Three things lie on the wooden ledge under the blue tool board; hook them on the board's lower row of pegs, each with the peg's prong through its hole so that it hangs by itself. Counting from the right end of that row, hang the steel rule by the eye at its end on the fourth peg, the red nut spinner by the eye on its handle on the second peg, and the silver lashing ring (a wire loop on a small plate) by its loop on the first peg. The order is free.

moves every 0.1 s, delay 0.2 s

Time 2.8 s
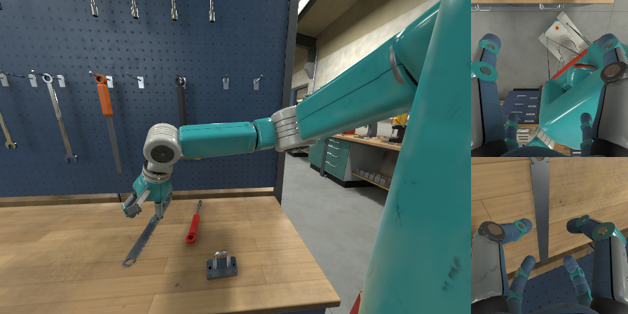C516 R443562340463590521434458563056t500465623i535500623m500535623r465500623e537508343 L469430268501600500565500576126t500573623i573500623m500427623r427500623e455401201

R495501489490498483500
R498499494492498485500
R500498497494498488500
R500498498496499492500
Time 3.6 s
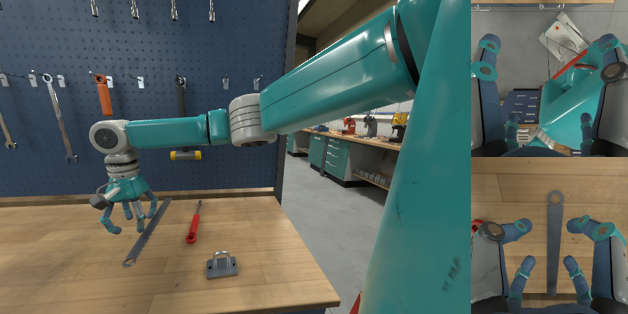C516 R440564332500600500422501563056t500465623i535500623m500535623r465500623e512503334 L469430268501600500565499576126t500573623i573500623m500427623r427500623e455401201

hold
R501498500
hold
hold
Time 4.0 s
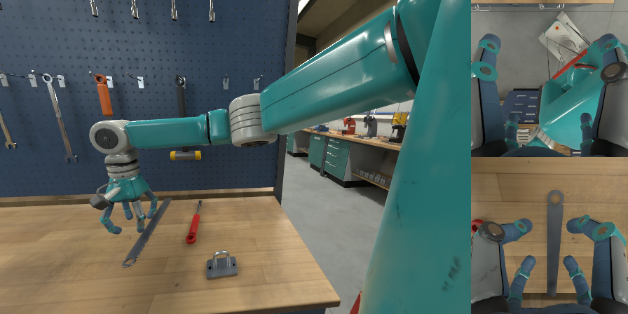C516 R440564333500600500422500563056t500465623i535500623m500535623r465500623e512503334 L469430268501600500565499576126t500573623i573500623m500427623r427500623e455401201

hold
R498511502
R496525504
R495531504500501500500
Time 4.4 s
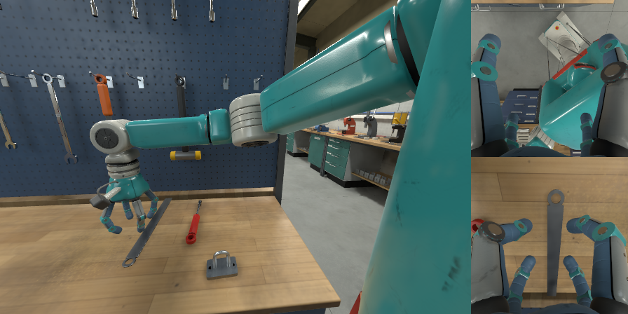C516 R440564333500600500422500563056t500465623i535500623m500535623r465500623e512503334 L469430268501600500565499576126t500573623i573500623m500427623r427500623e454401201

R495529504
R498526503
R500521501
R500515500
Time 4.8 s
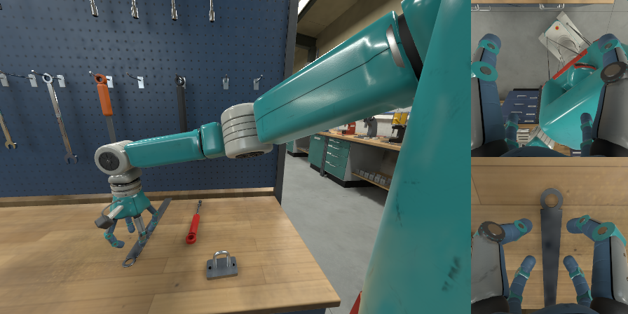C516 R437578335500600499423501564056t500465623i535500623m500535623r465500623e508507329 L469430268501600500565499576126t500573623i573500623m500427623r427500623e455401201

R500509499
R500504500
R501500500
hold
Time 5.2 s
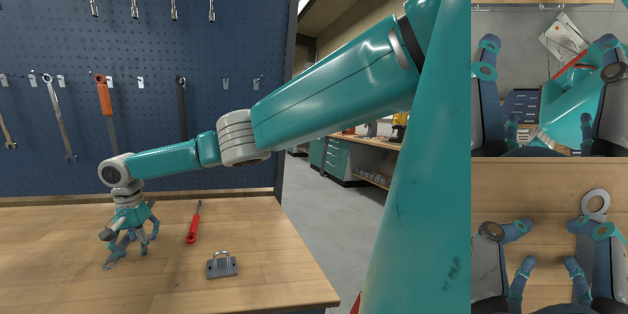C516 R437584335500600500423500564056t500465623i535500623m500535623r465500623e506511325 L469430268501600500565499576126t500573623i573500623m500427623r427500623e454401201

hold
R500487499
R499472497e503487512
R495459495501499500500
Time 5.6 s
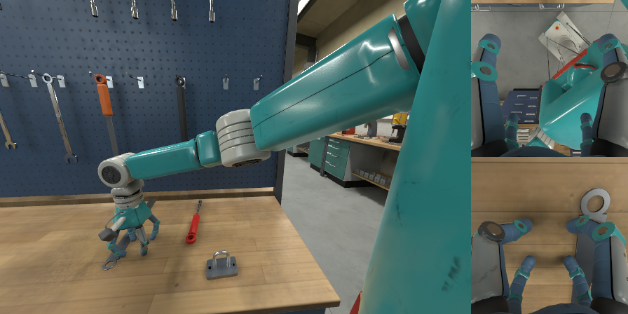C516 R437584335500600499423501564056t500465623i535500623m500535623r465500623e506510325 L469430268501600500565499576126t500573623i573500623m500427623r427500623e454401201

R494454492
R491455489500498500500
R490460488
R488467487499499500500
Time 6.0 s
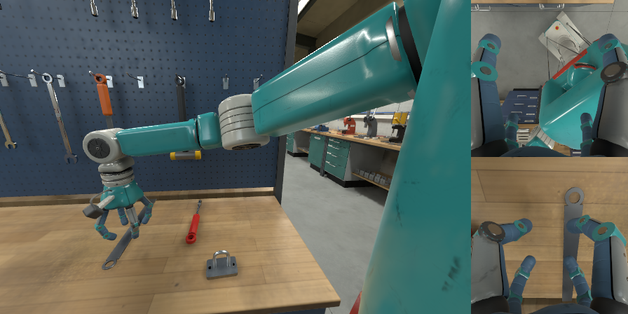C516 R435567332500600501422500563056t500465623i535500623m500535623r465500623e507503330 L469430268501600500565499576126t500573623i573500623m500427623r427500623e455401201

R487473486499498500500
R488481486500498500500
R490488487500498500500
R494494493
